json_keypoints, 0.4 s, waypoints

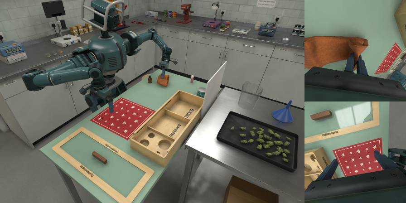R 338 -355 174, 0 0 -100, -100 -1 0, 110. L 310 282 55, 15 -50 -85, 26 -81 52, 9. Base. Camera 982 -828 763, -46 66 -59, 82 57 0
{"right": {"points": [337.9, -355.4, 293.5, 402.7, -354.7, 173.5, 272.7, -356.0, 173.6]}, "left": {"points": [292.0, 342.2, 157.3, 314.0, 270.4, 62.6, 306.4, 294.4, 47.3]}, "base": [0.0, 0.0, 0.000]}

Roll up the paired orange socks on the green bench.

{"right": {"points": [337.1, -355.0, 293.3, 402.1, -354.3, 173.3, 272.2, -356.1, 173.3]}, "left": {"points": [278.6, 351.9, 143.6, 308.2, 285.0, 47.7, 299.5, 304.2, 34.7]}, "base": [0.2, 0.2, 0.000]}
